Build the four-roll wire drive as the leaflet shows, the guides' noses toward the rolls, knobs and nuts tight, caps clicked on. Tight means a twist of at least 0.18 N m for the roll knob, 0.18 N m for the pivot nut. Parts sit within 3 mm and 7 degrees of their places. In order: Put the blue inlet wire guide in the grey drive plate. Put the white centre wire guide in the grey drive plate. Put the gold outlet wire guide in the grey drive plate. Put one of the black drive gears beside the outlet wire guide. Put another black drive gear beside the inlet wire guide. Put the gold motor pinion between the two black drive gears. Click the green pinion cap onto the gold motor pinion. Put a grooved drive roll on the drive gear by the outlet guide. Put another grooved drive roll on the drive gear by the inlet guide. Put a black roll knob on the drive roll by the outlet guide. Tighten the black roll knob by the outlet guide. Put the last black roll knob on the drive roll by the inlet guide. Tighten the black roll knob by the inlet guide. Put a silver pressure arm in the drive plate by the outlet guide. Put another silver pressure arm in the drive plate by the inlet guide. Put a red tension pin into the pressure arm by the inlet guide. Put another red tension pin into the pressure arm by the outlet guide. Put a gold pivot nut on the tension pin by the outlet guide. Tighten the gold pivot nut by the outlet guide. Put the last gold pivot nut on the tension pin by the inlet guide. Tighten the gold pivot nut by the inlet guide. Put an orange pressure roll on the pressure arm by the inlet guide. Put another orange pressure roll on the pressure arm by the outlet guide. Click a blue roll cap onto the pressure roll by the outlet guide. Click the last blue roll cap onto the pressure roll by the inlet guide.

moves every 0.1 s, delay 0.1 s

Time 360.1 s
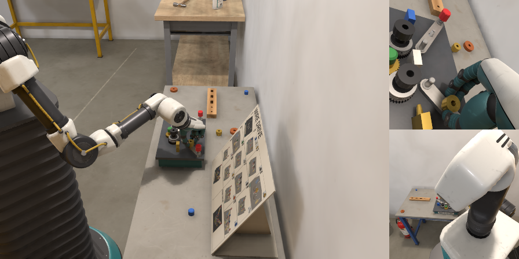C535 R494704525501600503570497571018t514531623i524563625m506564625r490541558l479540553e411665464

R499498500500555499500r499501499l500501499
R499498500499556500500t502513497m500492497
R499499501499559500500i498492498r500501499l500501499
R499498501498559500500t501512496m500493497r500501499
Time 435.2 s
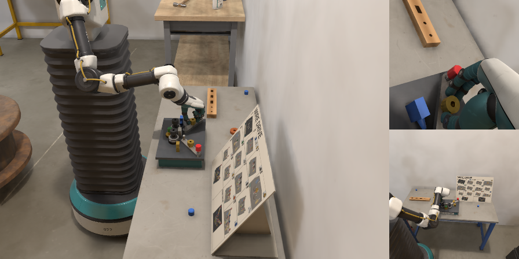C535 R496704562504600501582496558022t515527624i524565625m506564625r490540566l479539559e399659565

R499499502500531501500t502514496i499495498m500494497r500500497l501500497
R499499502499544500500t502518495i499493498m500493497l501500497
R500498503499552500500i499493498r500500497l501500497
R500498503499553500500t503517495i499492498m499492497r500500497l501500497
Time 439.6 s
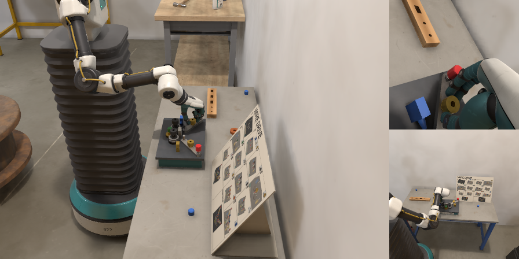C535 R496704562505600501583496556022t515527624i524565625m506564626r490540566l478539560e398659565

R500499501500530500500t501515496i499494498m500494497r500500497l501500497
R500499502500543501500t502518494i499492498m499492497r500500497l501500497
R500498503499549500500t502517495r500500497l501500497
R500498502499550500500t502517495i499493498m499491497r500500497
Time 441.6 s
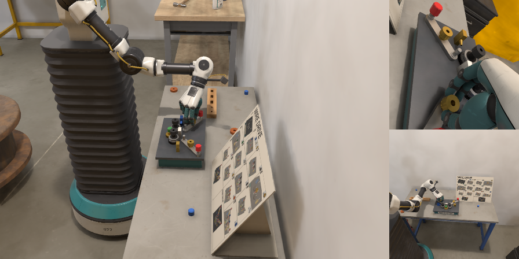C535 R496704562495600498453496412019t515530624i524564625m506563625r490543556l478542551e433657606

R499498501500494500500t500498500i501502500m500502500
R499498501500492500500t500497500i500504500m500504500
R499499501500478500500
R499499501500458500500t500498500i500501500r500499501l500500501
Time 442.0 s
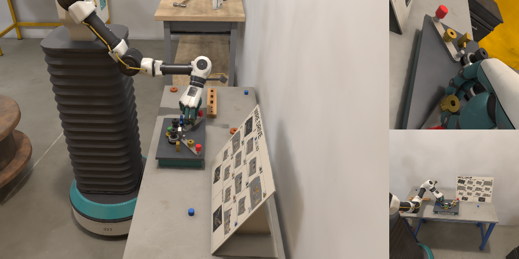C535 R497704562495600498461496408025t515527624i524567625m506567625r490543556l478542551e431658606

R498499501500443500500i500501500m500501500r500498504l500498504
R498497501500438499500t500499500m500501500r500499504l500499503
R498497501500437499500r500499507l501498505
R499498501500437499500l500500503
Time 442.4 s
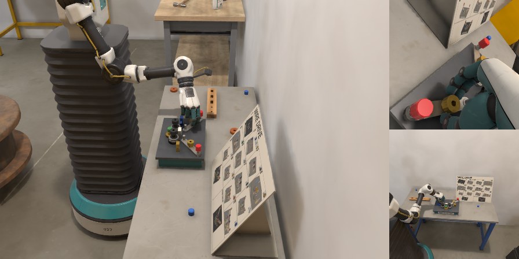C535 R496704562497600495536497407028t515526624i524568625m506568625r490541560l478540554e413668606

R499498500500439499500r500499505l500500503
R499498500500442499500r500500502l500500502
R500498501500445499500r500500501
R500498502501447499500r500500501l501500501
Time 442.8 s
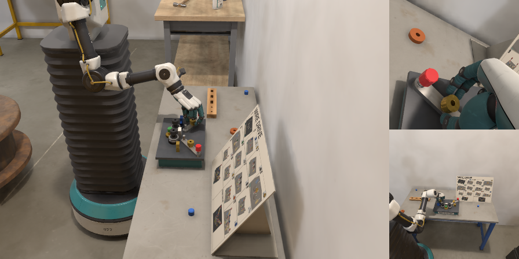C535 R496704562501600494589497454028t515525624i524568625m506569625r490540565l478540558e397671592

R500498501501448499500l501500501
R499498501501449499500
R499498500502449500500l500499501
R500497500502457500500
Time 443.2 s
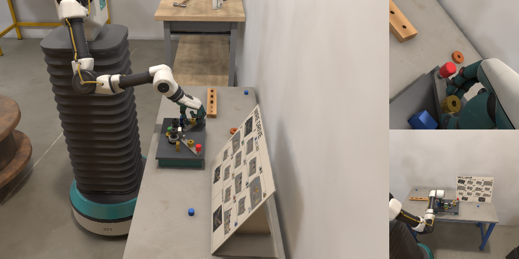C535 R496704562505600496594496533028t515525624i524568625m506569625r490540566l479540559e393664572

R501496500502475500500
hold
hold
R499498502500500500500
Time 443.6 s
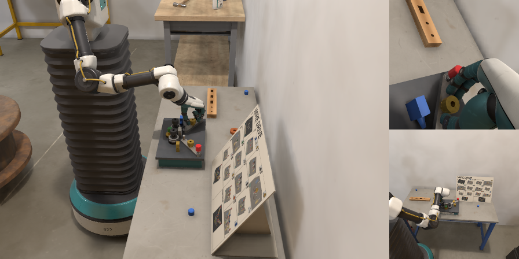C535 R496704562505600500580496560028t515525624i524568625m506569625r490540566l478539560e399659565

hold
hold
R500499501500502500500t500504500i499497500m500495500
R500499501500504500500t500505500
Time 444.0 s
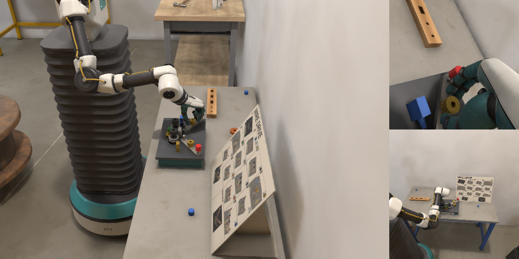C535 R496704562506600500580496560028t515525624i524568625m506569625r490540566l478539560e399659565

R500499501500507500500i500497500m500495500
R499499501500512500500t500499500i500497501m500495500
R499499502500526500500i500497501m500499500
R500499502500541500500i500495500
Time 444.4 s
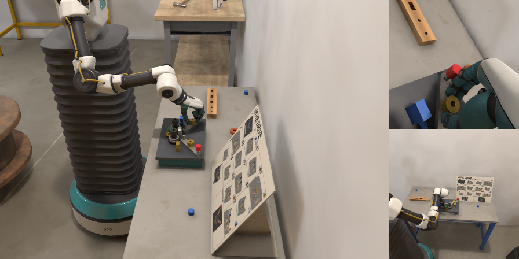C535 R496704562505600499585496552022t515527625i524565625m506564626r490540566l478539560e397660566

R500499502500549500500t500502499i500498499m500498499
R499498501499551500500t501514497i499493498m500492497r500500498l501500499
R499498501499552500500t503526491i498488495m499486494r500500497l501500497
R500499501499554500500t504533487i497483494m499482492r500500497
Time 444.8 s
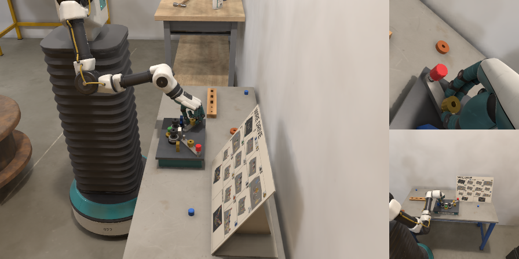C535 R496704562504600497600496493020t515528624i524562625m506563626r490540566l479539559e393668580

R500499501499556501500t504531487m499482491r500500497l501500497
R500498500499558501500r500500497
R500499500499562501500i497483493r500500497l501501498
R500499500499564501500r500500497l500500498
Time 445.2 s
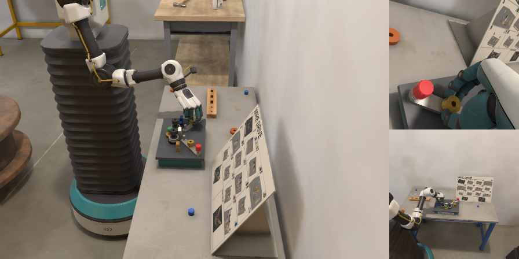C535 R496704562501600496567497426017t515530624i524562625m506563625r490540562l479539556e402671600

R500498501499564501500
R499498501499555501500t502530487m500483492r500501497l500500498
R499498501499542501500
R498498501500533501500
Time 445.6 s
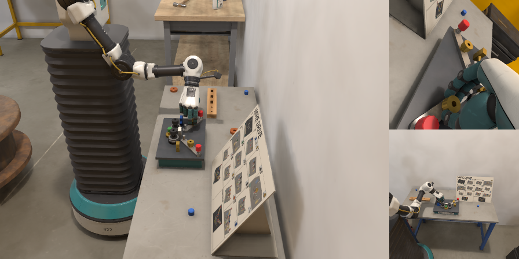C535 R497704562496600497482496402017t515530624i524561625m506563625r490540558l479539553e423664607

R498498501500530500500i497484494r499501499l500501499
R498497501500522500500
hold
Rr500501499l500501499
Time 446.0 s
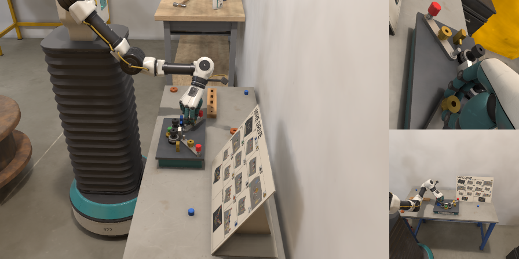C535 R497704562495600498450496413017t515530624i524561625m507563625r490541557l479540552e434657606

R498498502500500500500
hold
hold
R499498501500500500500
hold
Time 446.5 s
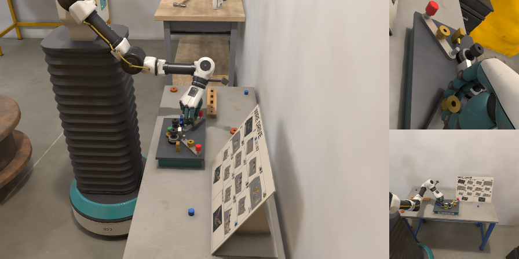C535 R497704562495600498448495415017t515530624i524561625m507563625r490542556l478541551e434656606

hold
hold
R499498501500500500500
hold
hold
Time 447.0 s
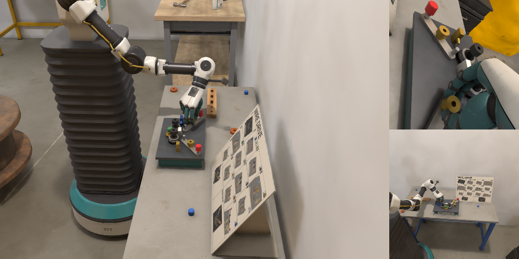C535 R497704562495600498447495415017t515530624i524561625m507563625r490542556l478541551e435656606

hold
R499498501501497500500t502526490i497486495m499485493r500501499
R499498502501494500500t501511497i499494498m499493498r500501500
R499498502501491499500t500499500i500501500m500501500r500499500
R499498502500486499500t500497500i500503500m500503500r500499500
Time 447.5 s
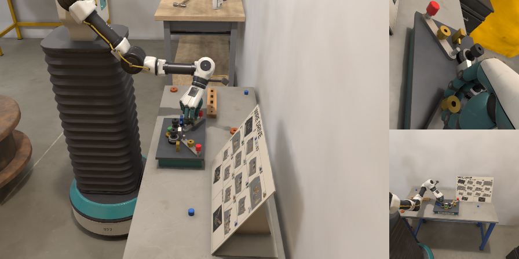C535 R497704562494600498450495414017t515530624i524562625m506563626r490543556l478541551e434656606

R500499501500469499500t499496500i500504500m501505500
R500499501500450499500t499495500i499505500m500505500r500499502l500500502
R499498501500439499500t499497500m500504499r500499506l500499503
R498497501500436499500t500499500m500501499r500500505l501498506
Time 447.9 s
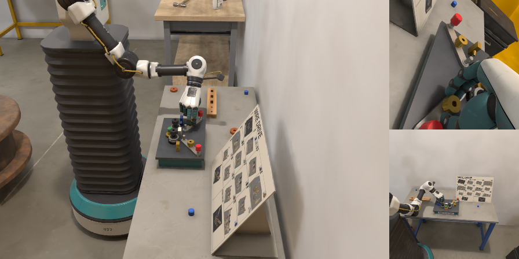C535 R497704562496600497477496403025t515526624i524566625m507567626r490542556l478541551e424663607

R498498500500434499500r500500503
R499498500500435499500m500499500r500500502l500500503
R499497500500439498500r500500502l500500502
R500497501500443498500r500500502
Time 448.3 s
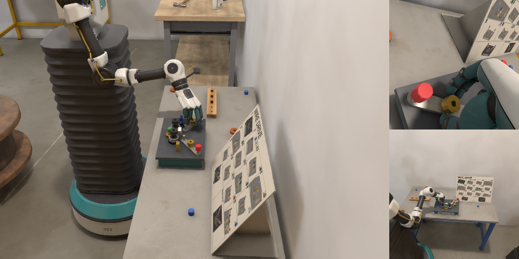C535 R496704562499600496568497427030t515524624i524569626m507569625r490541562l479539557e403671599

R500497502500446498500r500500502
R500497502501448498500r500500502l500500501
R500497501501448499500
R500497500501448499500r500500501
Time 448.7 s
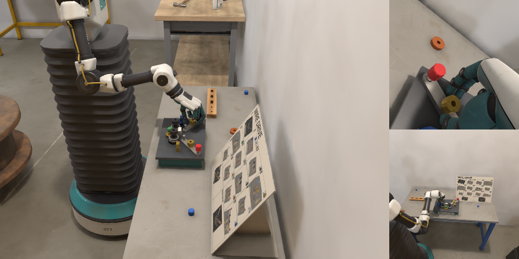C535 R496704562503600496600496493029t515524624i524569626m507569625r490541565l478539559e393668580

R501497500501448499500
R501496501502461498500
R501496502502480498500
R500497502501494499500
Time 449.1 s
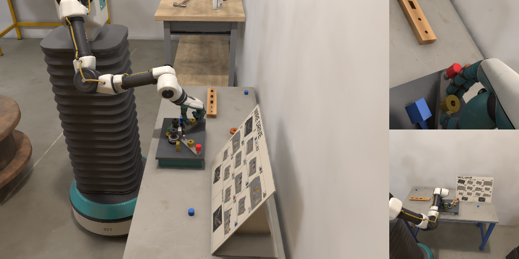C535 R497704562505600500583496556029t515524624i524569626m507569625r490541566l478539559e398660566

hold
hold
hold
Ri500498500m500499500
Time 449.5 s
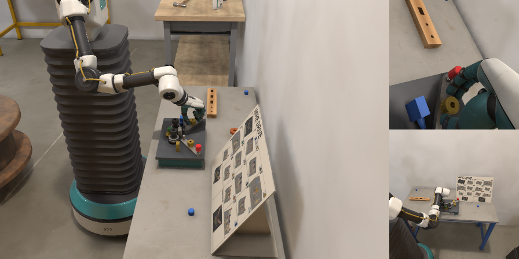C535 R497704562506600501580495560029t515524624i524569626m507569625r490541566l478539559e399659565

R500498500500501500500t500504500i500494500m500495500
R499498501500502501500
R499499501500503501500i500494499m500495500
R499499502500503500500t500498500i500494500m500495500
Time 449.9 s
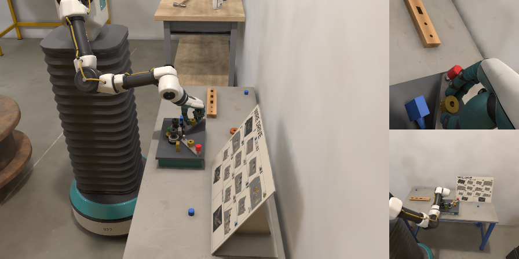C535 R497704562505600501581495559022t515527624i524564626m507564625r490541566l478539559e399659565

R500499501500504500500i500499500m500495500
R499499501500508500500t500506499i499498499m500498499l501500500
R499499501499519500500t502519495i498492496m499493496r500500498l501500498
R499499501499530500500t502525493i498488496m499490495r500500497
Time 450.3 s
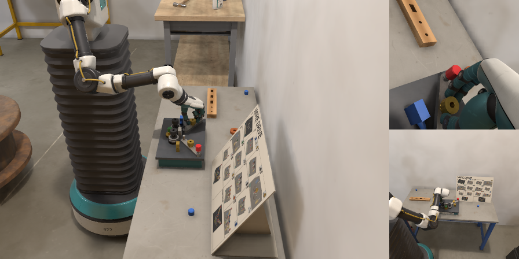C535 R497704562505600501584495554021t515526624i524562626m507561626r490541566l478539559e398660566

R499498501499537500500t503524493i498488496m499488495l501500497
R500498502499539500500t503526491i498486495m499487494r500500497
R500498502499539500500t504528489i498484494m499486493r500500497l500500498
R500498502499538499500t504530488i497483494m500485493r500500497l500500498
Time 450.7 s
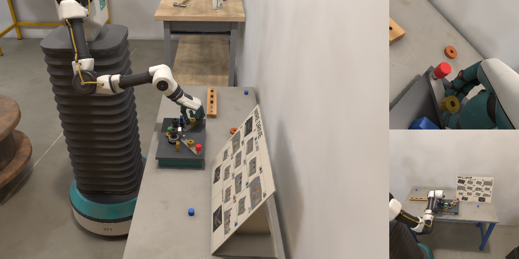C535 R496704562505600498599496510017t514529624i524562625m505561625r490541562l479539556e393666575

R501498502499538499500t505529488r500500497l500500498
R501498502499539500500i496483493l500501498
R501498502499539501500t506529488i497483493r500501497l500501498
R501498502499539501500
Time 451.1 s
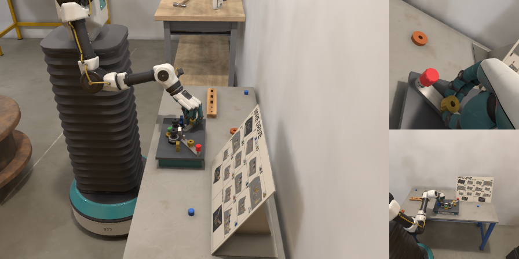C535 R496704562503600495588495452017t513530624i524562625m506561625r490540558l479540553e395671590

R501498502499538500500
R501498502500539500500r499501499l500501499
R501498501500539500500
R501498501499539501500t509530488r499501499l500501499
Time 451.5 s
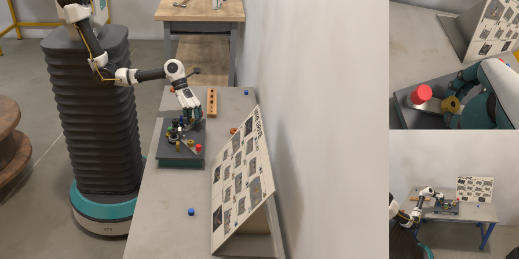C535 R497704562500600494551495414016t510530623i524561625m506562625r490542557l478541552e405671603

R500498501499539501500
R500498501500537500500t513530488i497486494m499484492r500501499
R499498501500495500500
Rt517530488r500501500
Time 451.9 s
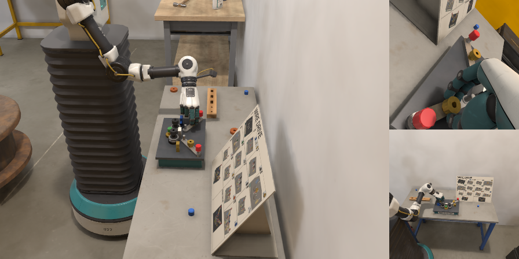C535 R497704562497600495506495400015t506530623i524559624m507563625r490543556l478542551e418666607

hold
hold
Rt514530487i496484494
R500498501500501500500
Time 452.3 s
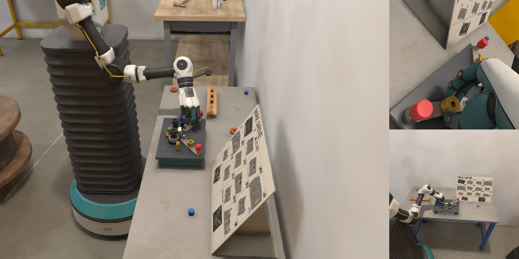C535 R496704562498600494525495403016t511530624i525560625m506562625r490543556l478542551e413668607

R500498501500503500500
R500498501500506500500
R500498501500507500500
R500498501500508499500t515531486
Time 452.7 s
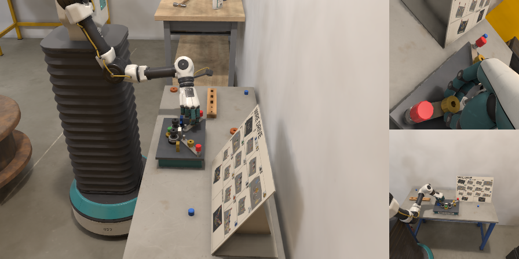C535 R497704562498600494521495402017t512530624i524560625m507562625r490543556l478542551e414668607

R499499501500498500500t510530487
hold
Rt492520491i498488495m499486493
Rt490509497i498487495m499485494
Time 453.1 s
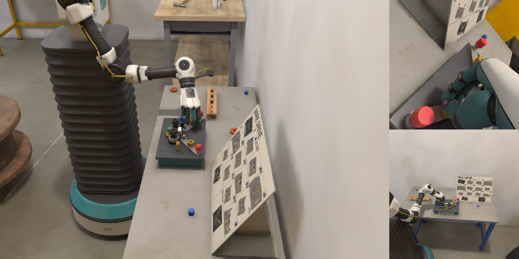C535 R497704561498600494521495402000t530551615i523556624m506558624r490543556l478542551e415668606

hold
R497499505t490510497i498485495
R497499503t491511495m500484492
R498497503i497483494
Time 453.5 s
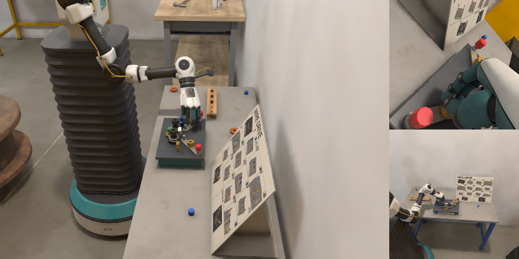C535 R497704561498600494521494402000t529551617i524556625m505557625r490543556l478542551e415668606

R498493503t491513494m500483492
R498487504i496483493
R498481505t491514493i496483492m497483491
R498479506t492516492i496482492m495483491
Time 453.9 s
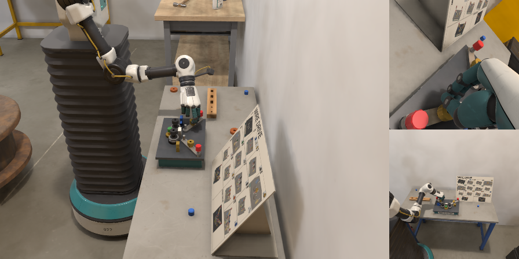C535 R497701560498600494521495402000t528550618i523555625m509554625r490543556l478542551e415668606

R499479505m498488494
R500484501t493515492i499481492m500499500
R500491499t489491506i505496500m501511508r500497510l501497509
Ri507497500
